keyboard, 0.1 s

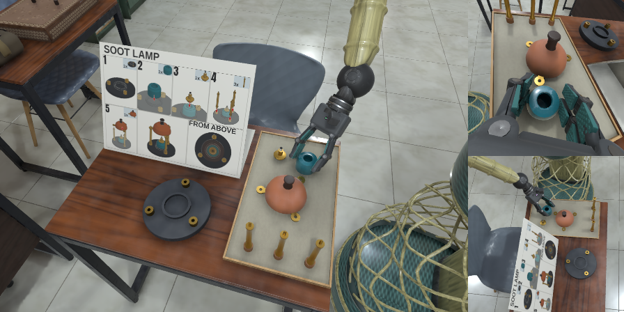R 189 620 487, -47 73 -50, -74 -1 67, 56. Camera 671, -1 78 63, 100 1 0

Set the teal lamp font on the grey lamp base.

> x13
